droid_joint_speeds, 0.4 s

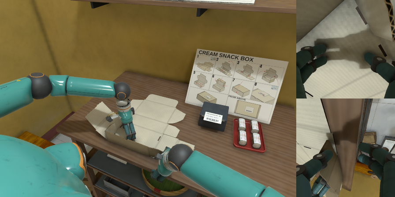R joints 49 72 -62 128 53 -48 -110, 393 -162 33, 34 41 -84, -93 2 -37, 46, tips 0 -32 146, 12 31 147, -12 31 147. L joints 83 29 -79 73 82 -78 -70, 507 46 16, -1 0 -100, 66 75 0, 65, tips 0 42 142, 12 -41 143, -12 -41 143. Torso joints 478. Base. Camera -14 -330 676, 72 36 -59, 42 -91 -4

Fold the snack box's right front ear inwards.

[0.53, -0.41, -0.10, -0.48, 0.56, -0.59, -0.10, 0.64, 0.000, 0.000, 0.000, 0.000, 0.000, 0.000, 0.000, 0.000, 0.000, 0.00, 0.00, 0.00, 0.00, 0.00, 0.00, 0.00, 0.46, 0.000, 0.000, 0.000, 0.000, 0.000, 0.000, 0.000, -0.002, 0.003, 0.000, 0.000, 0.000, 0.000]
